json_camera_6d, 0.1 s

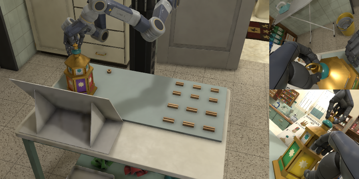R -287 -164 1525, 18 98 -7, 19 -10 -98, 50, tips 14 15 124, 21 79 125, 4 79 125, -12 80 122, -27 82 109. L -266 -198 1357, 0 78 63, 99 -10 13, 14, tips 15 -33 124, 24 -64 125, 6 -61 124, -10 -41 57, -22 -42 51. Base. Camera 1813, 1 -78 -63
{"right": {"position": [-0.287, -0.164, 1.525], "rotation": [0.965, -0.161, 0.207, 0.192, -0.104, -0.976], "gripper": 0.050, "thumb": [0.014, 0.015, 0.124], "index": [0.021, 0.079, 0.125], "middle": [0.004, 0.079, 0.125], "ring": [-0.012, 0.080, 0.122], "little": [-0.027, 0.082, 0.109]}, "left": {"position": [-0.266, -0.198, 1.357], "rotation": [-0.159, -0.618, 0.770, 0.987, -0.098, 0.125], "gripper": 0.014, "thumb": [0.015, -0.033, 0.124], "index": [0.024, -0.064, 0.125], "middle": [0.006, -0.061, 0.124], "ring": [-0.010, -0.041, 0.057], "little": [-0.022, -0.042, 0.051]}, "base": [0.000, 0.000, 0.000]}

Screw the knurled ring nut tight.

{"right": {"position": [-0.288, -0.164, 1.525], "rotation": [0.965, -0.160, 0.207, 0.192, -0.104, -0.976], "gripper": 0.050, "thumb": [0.015, 0.014, 0.124], "index": [0.021, 0.079, 0.125], "middle": [0.004, 0.079, 0.125], "ring": [-0.012, 0.080, 0.122], "little": [-0.027, 0.082, 0.109]}, "left": {"position": [-0.267, -0.198, 1.358], "rotation": [0.092, -0.623, 0.777, 0.996, 0.059, -0.070], "gripper": 0.000, "thumb": [0.016, -0.045, 0.120], "index": [0.023, -0.058, 0.123], "middle": [0.006, -0.058, 0.123], "ring": [-0.010, -0.042, 0.057], "little": [-0.021, -0.041, 0.051]}, "base": [0.000, 0.000, 0.000]}
